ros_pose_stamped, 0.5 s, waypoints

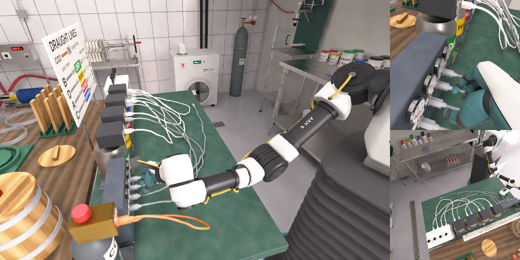R 594 -476 918, 46 -19 -87, -39 -92 0, 16, tips 15 25 125, 15 68 125, 7 43 73, -10 41 65, -21 39 59. Base. Camera 710 -15 1444, -49 -67 -56, -81 59 -1
pose: {position: {x: 0.5944, y: -0.4755, z: 0.9180}, orientation: {x: 0.946, y: -0.194, z: 0.254, w: 0.051}}
gripper: {position: 0.0157}
thumb: {thumb_x: 0.0146, thumb_y: 0.0252, thumb_z: 0.1247}
index: {index_x: 0.0153, index_y: 0.0683, index_z: 0.1251}
middle: {middle_x: 0.0066, middle_y: 0.0433, middle_z: 0.0727}
ring: {ring_x: -0.0097, ring_y: 0.0406, ring_z: 0.0649}
little: {little_x: -0.0214, little_y: 0.0393, little_z: 0.0591}
base: {forward: 0.0000, left: 0.0000, turn_left: 0.000}

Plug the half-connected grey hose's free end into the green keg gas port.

pose: {position: {x: 0.5270, y: -0.4828, z: 0.9284}, orientation: {x: 0.976, y: -0.094, z: 0.182, w: 0.076}}
gripper: {position: 0.0159}
thumb: {thumb_x: 0.0139, thumb_y: 0.0257, thumb_z: 0.1246}
index: {index_x: 0.0151, index_y: 0.0681, index_z: 0.1250}
middle: {middle_x: 0.0066, middle_y: 0.0433, middle_z: 0.0742}
ring: {ring_x: -0.0097, ring_y: 0.0406, ring_z: 0.0659}
little: {little_x: -0.0211, little_y: 0.0392, little_z: 0.0586}
base: {forward: 0.0002, left: 0.0000, turn_left: 0.000}
